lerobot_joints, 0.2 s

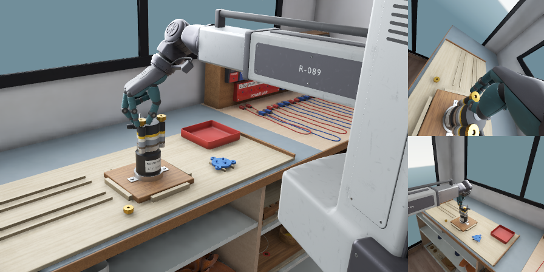R joints -23 89 128 34 -77 -73, 593 346 200, 1 -1 -100, -3 100 -2, 16, tips 15 32 121, 24 62 123, 6 64 123, -8 28 65, -17 31 56. Torso joints 710. Base. Camera -399 533 572, 87 -31 -38, -32 -95 3
{"j1.pos": -22.9, "j2.pos": 89.2, "j3.pos": 127.9, "j4.pos": 34.3, "j5.pos": -76.5, "j6.pos": -73.1, "grip.pos": 17, "thumb_x.pos": 15.2, "thumb_y.pos": 32.4, "thumb_z.pos": 121.4, "index_x.pos": 23.8, "index_y.pos": 62.0, "index_z.pos": 122.7, "middle_x.pos": 6.3, "middle_y.pos": 64.5, "middle_z.pos": 122.6, "ring_x.pos": -8.0, "ring_y.pos": 28.2, "ring_z.pos": 64.8, "little_x.pos": -16.6, "little_y.pos": 30.7, "little_z.pos": 56.3, "t1.pos": 709.7, "forward.pos": 0.0, "left.pos": 0.0, "turn_left.pos": 0.0}

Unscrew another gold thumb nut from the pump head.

{"j1.pos": -22.7, "j2.pos": 89.2, "j3.pos": 188.4, "j4.pos": 36.2, "j5.pos": -95.1, "j6.pos": -97.7, "grip.pos": 1, "thumb_x.pos": 15.0, "thumb_y.pos": 45.0, "thumb_z.pos": 116.8, "index_x.pos": 22.9, "index_y.pos": 54.8, "index_z.pos": 121.0, "middle_x.pos": 6.1, "middle_y.pos": 56.0, "middle_z.pos": 119.6, "ring_x.pos": -8.3, "ring_y.pos": 28.4, "ring_z.pos": 63.7, "little_x.pos": -16.2, "little_y.pos": 30.7, "little_z.pos": 57.2, "t1.pos": 709.6, "forward.pos": 0.0, "left.pos": -0.2, "turn_left.pos": 0.0}
